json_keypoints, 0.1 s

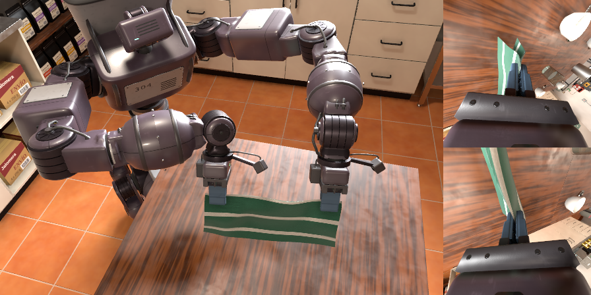R 733 -32 144, 38 -27 -89, 72 -51 46, 3. L 881 177 146, 38 -27 -88, 72 -51 47, 3. Camera 1204 -226 850, -63 29 -72, 47 88 -6
{"right": {"points": [687.5, -0.4, 249.9, 725.0, -26.5, 138.4, 741.5, -38.1, 148.9]}, "left": {"points": [835.0, 208.9, 251.7, 889.0, 171.0, 150.8, 872.6, 182.6, 140.3]}}

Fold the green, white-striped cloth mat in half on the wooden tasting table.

{"right": {"points": [676.7, 7.7, 240.4, 717.3, -20.8, 130.6, 731.6, -30.8, 140.4]}, "left": {"points": [822.7, 216.1, 242.2, 878.4, 178.1, 142.5, 864.1, 188.1, 132.7]}}
